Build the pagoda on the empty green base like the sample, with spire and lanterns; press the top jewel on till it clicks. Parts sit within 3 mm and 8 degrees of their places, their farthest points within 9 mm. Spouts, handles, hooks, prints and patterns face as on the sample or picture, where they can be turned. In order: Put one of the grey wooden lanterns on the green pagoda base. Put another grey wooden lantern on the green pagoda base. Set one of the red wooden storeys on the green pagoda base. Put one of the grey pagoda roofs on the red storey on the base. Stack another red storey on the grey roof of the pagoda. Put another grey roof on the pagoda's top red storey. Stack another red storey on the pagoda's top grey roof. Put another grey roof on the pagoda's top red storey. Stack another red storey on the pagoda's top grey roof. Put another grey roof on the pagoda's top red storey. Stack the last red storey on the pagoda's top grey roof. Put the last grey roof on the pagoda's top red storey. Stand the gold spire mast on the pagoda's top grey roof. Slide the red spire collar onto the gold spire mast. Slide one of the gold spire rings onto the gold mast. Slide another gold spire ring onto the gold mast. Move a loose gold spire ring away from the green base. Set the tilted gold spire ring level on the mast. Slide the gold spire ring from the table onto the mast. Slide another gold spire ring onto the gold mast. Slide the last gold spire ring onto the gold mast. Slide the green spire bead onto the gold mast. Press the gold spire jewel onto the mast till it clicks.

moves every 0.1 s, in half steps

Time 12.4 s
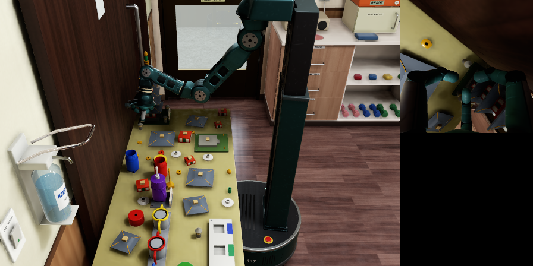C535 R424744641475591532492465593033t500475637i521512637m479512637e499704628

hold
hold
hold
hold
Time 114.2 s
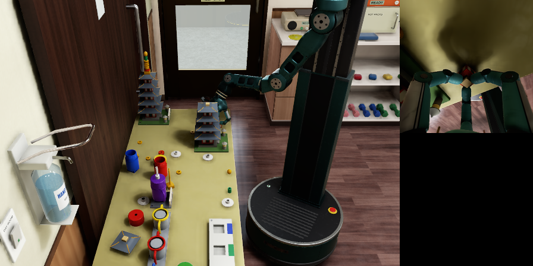C535 R520767655500600500586500550018t500484636i515509636m485509636e588691629

R500498500t500516488i478487480m522488481
R502486499
R500466500
R498440495
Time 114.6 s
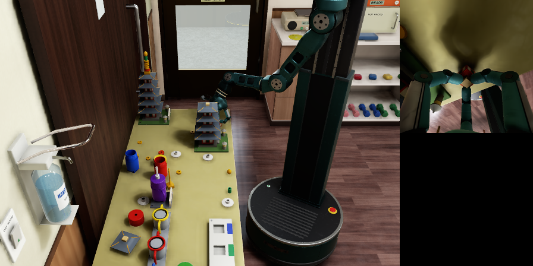C535 R520764656500600500586500550018t500484636i515509636m485509636e589692628

R493416490500502500500
R489400481500504500500
R486394473499506498500
R485394470499508498500
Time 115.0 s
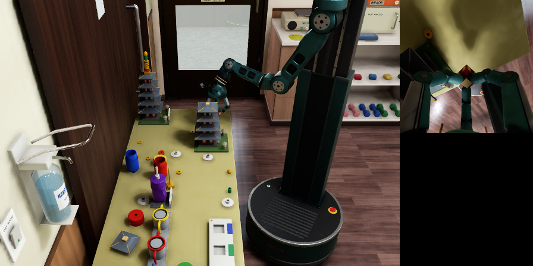C535 R518743652500600500588500548018t500484636i515509636m485509636e590693626

R484394468500508500500
R485396465500508500500
R483396462499510498500
R482400453499512498500
